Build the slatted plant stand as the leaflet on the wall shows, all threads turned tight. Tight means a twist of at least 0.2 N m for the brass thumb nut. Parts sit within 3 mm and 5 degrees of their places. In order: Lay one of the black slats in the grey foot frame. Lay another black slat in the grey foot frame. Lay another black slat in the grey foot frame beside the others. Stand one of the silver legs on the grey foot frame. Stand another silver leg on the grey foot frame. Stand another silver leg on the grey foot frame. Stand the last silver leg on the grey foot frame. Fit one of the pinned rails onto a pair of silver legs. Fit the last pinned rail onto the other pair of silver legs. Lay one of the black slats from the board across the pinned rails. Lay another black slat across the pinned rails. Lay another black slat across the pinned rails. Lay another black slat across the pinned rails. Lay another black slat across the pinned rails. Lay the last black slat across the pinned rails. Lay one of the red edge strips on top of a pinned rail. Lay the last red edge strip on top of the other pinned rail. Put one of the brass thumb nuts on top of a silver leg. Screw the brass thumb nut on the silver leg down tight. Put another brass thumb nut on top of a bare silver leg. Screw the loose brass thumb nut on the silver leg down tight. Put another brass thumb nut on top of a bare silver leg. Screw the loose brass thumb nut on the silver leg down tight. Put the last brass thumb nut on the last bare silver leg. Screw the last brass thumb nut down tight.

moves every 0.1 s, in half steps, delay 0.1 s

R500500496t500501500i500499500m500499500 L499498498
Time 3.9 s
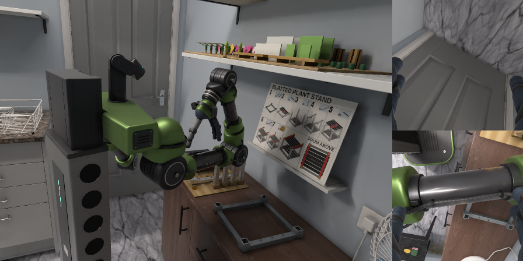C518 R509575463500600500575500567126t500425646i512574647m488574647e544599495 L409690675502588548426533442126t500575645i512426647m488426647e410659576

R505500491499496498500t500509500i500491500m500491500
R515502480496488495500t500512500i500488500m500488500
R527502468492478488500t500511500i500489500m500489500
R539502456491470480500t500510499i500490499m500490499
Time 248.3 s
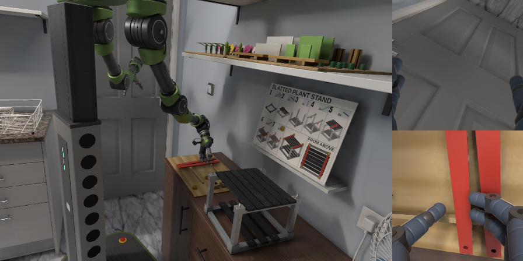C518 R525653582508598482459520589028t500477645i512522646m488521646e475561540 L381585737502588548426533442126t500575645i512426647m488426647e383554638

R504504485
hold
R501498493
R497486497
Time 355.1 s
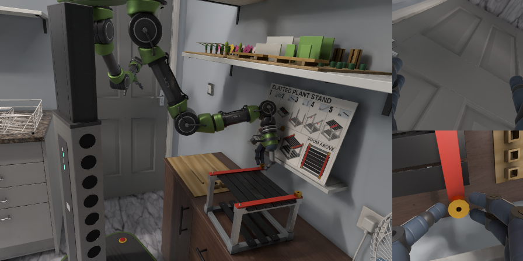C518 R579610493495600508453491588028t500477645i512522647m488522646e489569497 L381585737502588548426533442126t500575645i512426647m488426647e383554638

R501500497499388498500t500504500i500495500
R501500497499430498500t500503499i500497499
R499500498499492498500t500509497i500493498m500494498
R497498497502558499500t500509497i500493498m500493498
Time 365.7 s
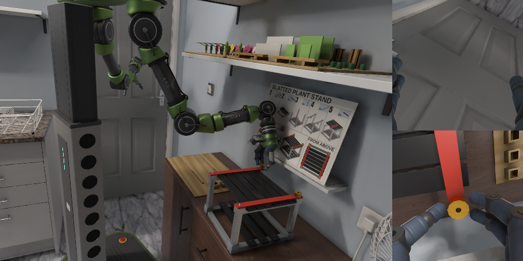C518 R579610493496600508462491592027t500477645i512522646m488522646e490569497 L381585737502588548426533442126t500575645i512426647m488426647e383554638

R501498497499408498500t500500501i500501500m500501500
R499498498499458498500t500506498i500496499m500496499
R498498496499526498500t500512495i500491497m500491497
R497500497500584500500t500502500i500499500m500498500
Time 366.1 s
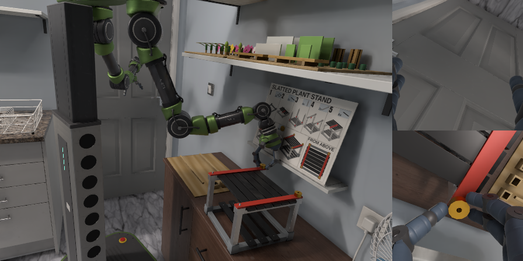C518 R579610493493600505418492556020t500481645i512518646m488518646e484571495 L381585737502588548426533442126t500575645i512426647m488426647e383554638

R497500497500620500500t500503500i500498500m500499500
R497500497500634500500t500508497i500494498m500495498
R497500497500636500500t500513495i500491497m500492497
R497500497498630501500t500509497i500494498m500494498
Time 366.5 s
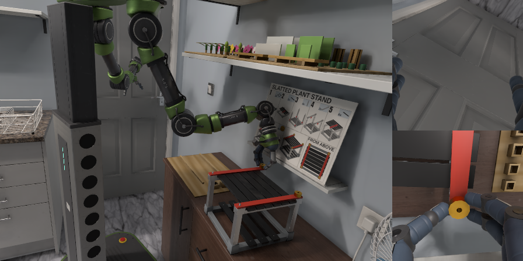C518 R579610493497600508461491592018t500482645i512517646m488518646e489569497 L381585737502588548426533442126t500575645i512426647m488426647e383554638

R498498496498592501500t500502500i500498500m500498500
R498498496498550501500t500498501i500501500m500501500
Rt500497500i500503500m500503500
R499500498500496500500t500496500i500504500m500504500
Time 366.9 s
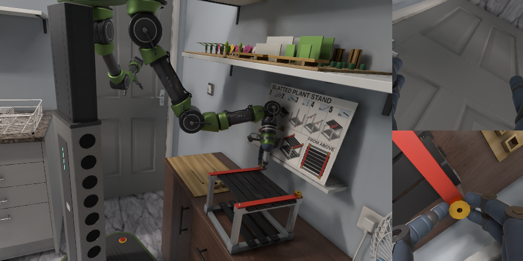C518 R579610493502600508519492598019t500482645i512517646m488518646e496566497 L381585737502588548426533442126t500575645i512426647m488426647e383554638

R499500498500456500500t500495500i500505500m500505500
R502500499500412500500m500503500
R502498499500380500500t500497500i500503500
R502498499500368500500t500504500i500496500m500497500
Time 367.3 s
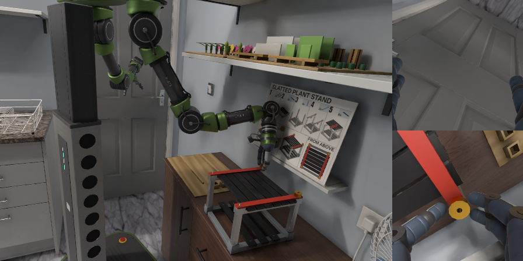C518 R579610493500600508500492600028t500477645i512522646m488523646e494567497 L381585737502588548426533442126t500575645i512426647m488426647e383554638

R500498500501364497500
R501498497501372497500
R501498497499408498500t500501500i500497500m500496500
R501498497499458498500t500502499i500499500m500499500
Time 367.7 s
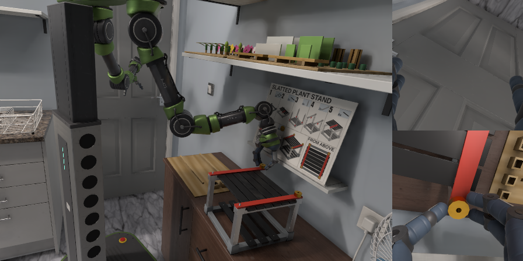C518 R579610493494600507429491570022t500480645i512519646m488520646e486571496 L381585737502588548426533442126t500575645i512426647m488426647e383554638

R499500498499526498500t500509497i500494498m500494499
R497500497500584500500t500515494i500489496m500491497
R497500497500620500500t500510497i500492498m500493498
R497498497500634500500i500493498
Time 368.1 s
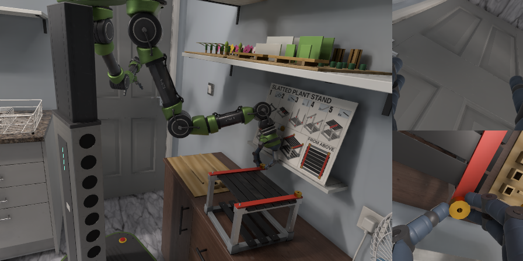C518 R579610493494600506429491570017t500483644i512517646m488518646e485571496 L381585737502588548426533442126t500575645i512426647m488426647e383554638

R496498495500636500500i500492498m500493498
R496498495498630501500t500507498i500494498m500494498
R497498497498592501500t500502499i500498499m500498499
R499498498498550501500t500499500i500501500m500501500
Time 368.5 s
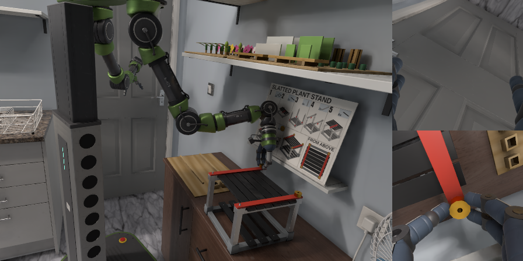C518 R579610493500600509499491600017t500483644i512517646m488518646e493567497 L381585737502588548426533442126t500575645i512426647m488426647e383554638

Rt500498500i500502500m500502500
Rt500497500i500504500m500504500
Rt500497500i500504500m500504500
Rm500503500
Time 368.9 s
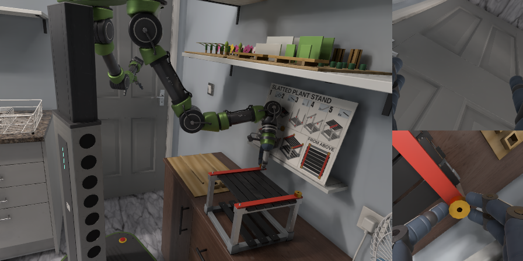C518 R579610493502600508521492597022t500481645i512519646m488520646e496565497 L381585737502588548426533442126t500575645i512426647m488426647e383554638

Rt500497500i500503500
Rt500497500m500501500
R499500498500476500500i500502500m500501500
R499500498500434500500t500498501
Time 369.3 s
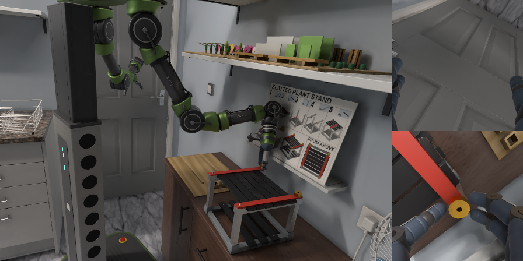C518 R579610493502600508521492598029t500477645i512523646m488523646e496565497 L381585737502588548426533442126t500575645i512426647m488426647e383554638

R499500498500394500500
R499500498500372500500
R499498498500366500500t500505500i500496500m500496500
R501498497501364497500
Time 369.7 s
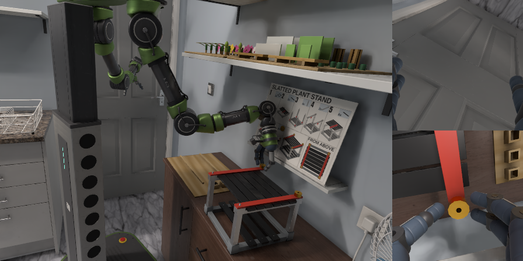C518 R579610493496600508462491592031t500475646i512524646m488523646e491568497 L381585737502588548426533442126t500575645i512426647m488426647e383554638

R501498497501388497500t500505500
R501500497499430498500t500503500i500496500m500496500
R499500498499492498500t500506498i500496499m500497499
R497500497500558500500t500513495i500491497m500491497
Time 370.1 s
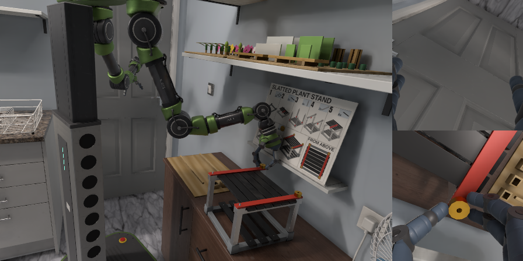C518 R579610493493600505418492556020t500481645i512518646m488519646e484571495 L381585737502588548426533442126t500575645i512426647m488426647e383554638

R497500497500604500500
R497498497500628500500i500493498
R497498497500636500500i500492498m500491498
R497498497500638500500t500511496i500491497m500490497
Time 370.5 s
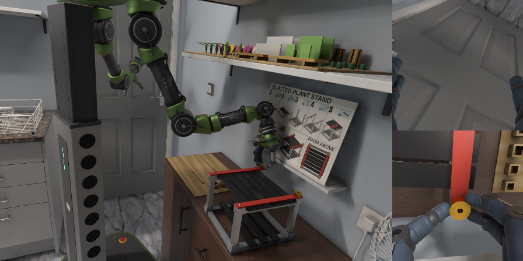C518 R579610493498600509470491595017t500484644i512517646m488518646e490569497 L381585737502588548426533442126t500575645i512426647m488426647e383554638

R497498497498614501500t500506498i500496499m500495499
R498498496498570501500t500501500i500501500m500501500
Rt500498500i500502500m500502500
Rt500497500i500503500m500503500
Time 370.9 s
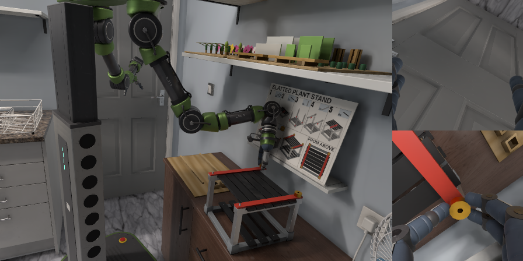C518 R579610493502600508519492598018t500483645i512518646m488519646e495566497 L381585737502588548426533442126t500575645i512426647m488426647e383554638

R499498498500478500500t500496500i500504500m500503500
R502498499500434500500i500503500
R502500499500394500500t500497500
R502500499500372500500t500497500i500502500m500502500
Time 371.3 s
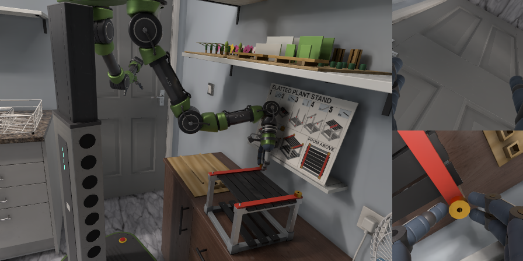C518 R579610493500600509500491600026t500479645i512521646m488522646e495566497 L381585737502588548426533442126t500575645i512426647m488426647e383554638

R500500500500366500500t500503501i500497501m500496501
R499498498499364498500t500503501
R501498497499388498500
R501498497501430497500t500501499i500499499m500499499
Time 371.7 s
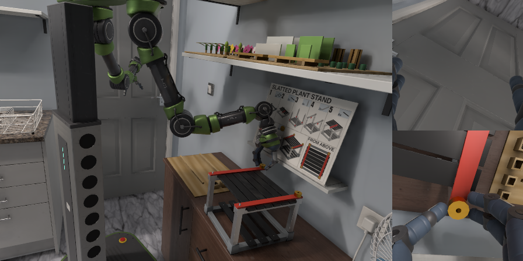C518 R579610493493600506429491570023t500480646i512520647m488519647e487570496 L381585737502588548426533442126t500575645i512426647m488426647e383554638

R501500497501494497500t500509497i500494498m500493498
R497500497500558500500t500510497i500493498m500492498
R497500497500604500500t500512496i500490497m500490497
R497498497500628500500t500512496m500490496
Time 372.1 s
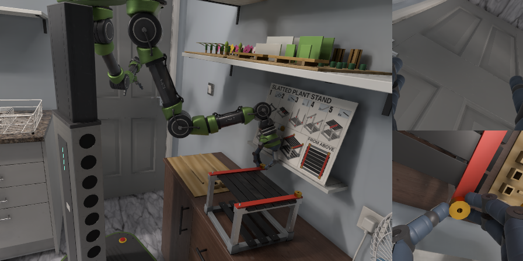C518 R579610493494600507436491576017t500483645i512517646m488517647e486570496 L381585737502588548426533442126t500575645i512426647m488426647e383554638

R497498497500636500500t500510497i500492498m500491497
R497498497498636501500t500508497i500494498m500493497
R497498497498612501500t500504499i500497499m500496499
R498498496498570501500t500500499i500500499m500500501
